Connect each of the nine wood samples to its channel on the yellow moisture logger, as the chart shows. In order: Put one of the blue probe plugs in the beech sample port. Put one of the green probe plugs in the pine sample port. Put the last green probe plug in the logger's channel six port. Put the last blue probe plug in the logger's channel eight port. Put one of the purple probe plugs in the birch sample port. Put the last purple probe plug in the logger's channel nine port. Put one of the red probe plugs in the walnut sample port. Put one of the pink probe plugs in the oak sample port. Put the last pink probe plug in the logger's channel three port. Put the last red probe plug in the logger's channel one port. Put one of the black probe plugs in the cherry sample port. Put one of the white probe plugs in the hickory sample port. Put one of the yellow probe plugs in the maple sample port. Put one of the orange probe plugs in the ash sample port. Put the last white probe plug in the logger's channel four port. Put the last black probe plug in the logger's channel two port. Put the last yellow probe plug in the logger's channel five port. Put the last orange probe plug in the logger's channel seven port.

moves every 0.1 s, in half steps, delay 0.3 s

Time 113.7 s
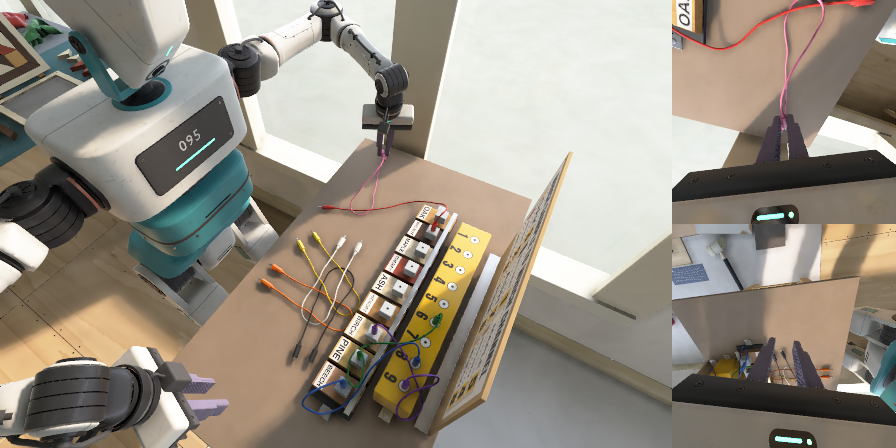C554 R443659278519597518433500574033e356607261 L528681445500599514400500506012e488609499

L556454405440478493500
L555450408441478491500
L556448409440478489500
L557450411442478488500
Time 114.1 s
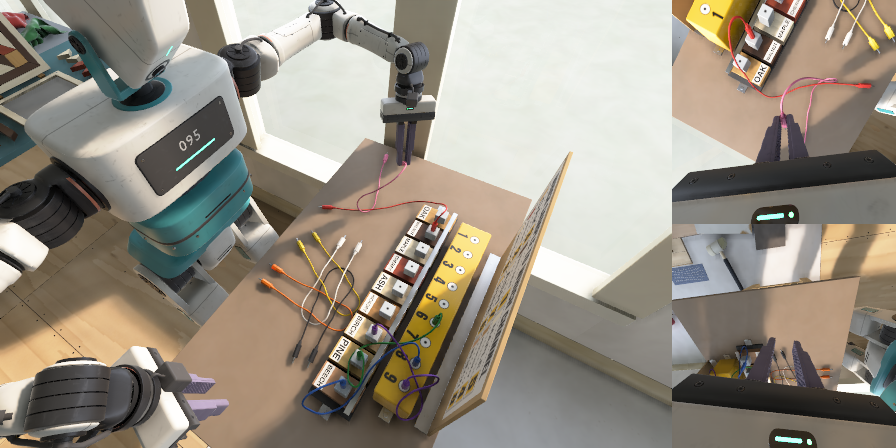C554 R443659278519597518433500574033e356607261 L539673426501597475400499493012e488608499

L557466411442480485500
L554490417446480483500
L543534439459484487500
L527572461475490491500
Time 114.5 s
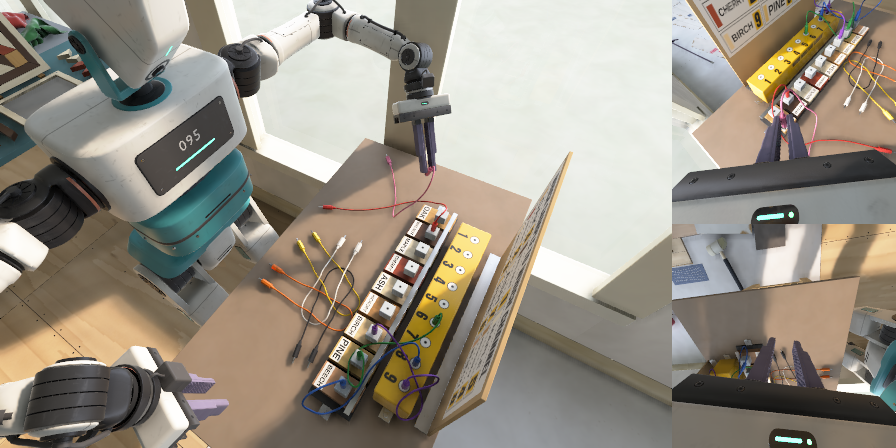C554 R443659278519597518433500574033e356607261 L552660404516573434403499475012e487608500

L514578479488494495500
L505564493495496498500e516514487
L499536498e510502493
hold
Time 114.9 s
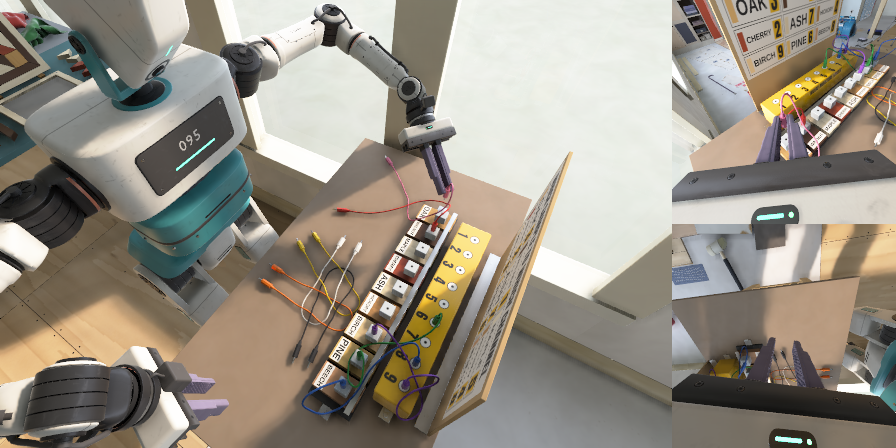C554 R443659278519597518433500574033e356607261 L561668392529551419406499466012e490612498

hold
hold
L489508508
L481514515
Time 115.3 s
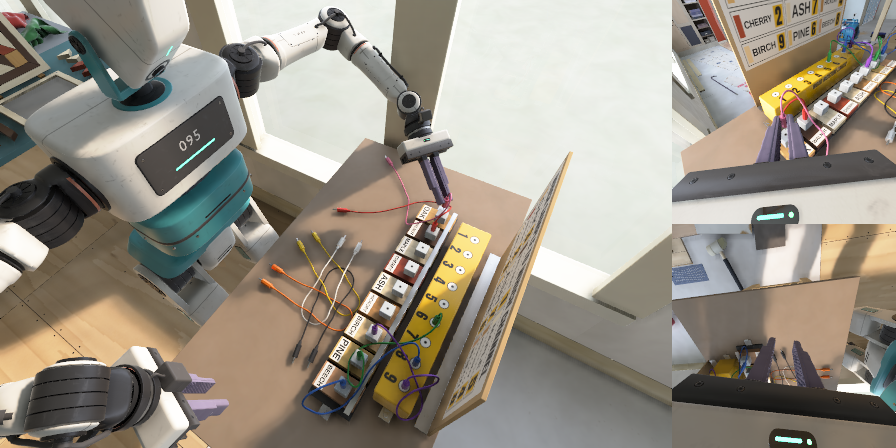C554 R443659278519597518433500574033e356607261 L561674391530550419406499465012e492613496

L486514512
L499514503
L513510491
L519504485
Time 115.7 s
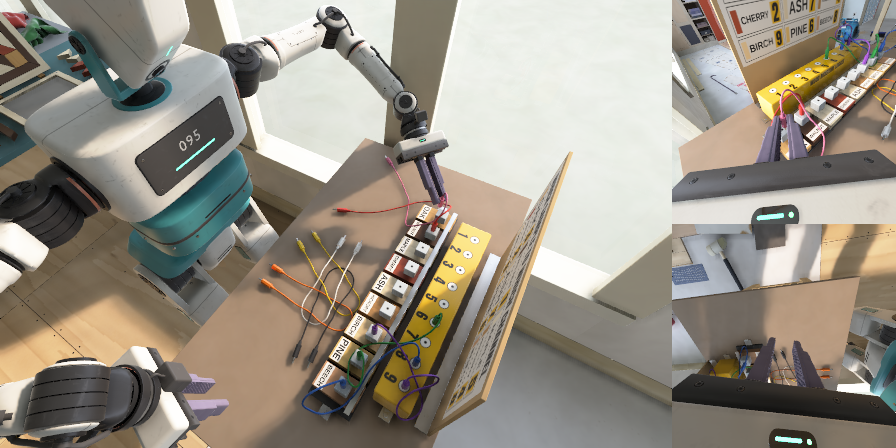C554 R443659278519597518433500574033e356607261 L559676393530550419406499465012e490613497

L515500490
hold
hold
hold
